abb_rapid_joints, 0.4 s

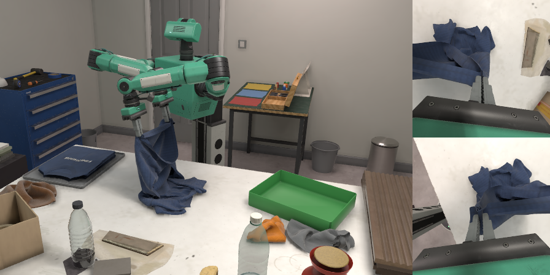R joints 106 -3 -91 106 -74 69 -1, 346 200 1126, -9 25 -96, 95 32 -1, 8. L joints 122 42 -121 104 -73 89 -17, 558 274 1124, -8 21 -98, 94 33 0, 2. Torso joints 690. Base. Camera 1420 1572 1687, -65 -67 -35, -72 69 2
T_ROB_R: MoveAbsJ [106.4,-2.6,-91.0,105.9,-74.2,68.5,-1.2], vmax, fine, tool0;
T_ROB_R: g_MoveTo 7.8;
T_ROB_L: MoveAbsJ [122.4,42.3,-121.3,104.2,-72.6,89.1,-17.4], vmax, fine, tool0;
T_ROB_L: g_MoveTo 2.4;
Set_torso [689.8];
Set_base [0.0,0.0,0.0];

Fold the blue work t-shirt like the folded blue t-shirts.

T_ROB_R: MoveAbsJ [102.1,5.4,-95.1,112.9,-79.2,64.4,-2.9], vmax, fine, tool0;
T_ROB_R: g_MoveTo 3.8;
T_ROB_L: MoveAbsJ [116.9,34.3,-121.3,100.7,-73.7,85.8,-13.0], vmax, fine, tool0;
T_ROB_L: g_MoveTo 1.4;
Set_torso [690.6];
Set_base [0.0,-0.1,0.0];
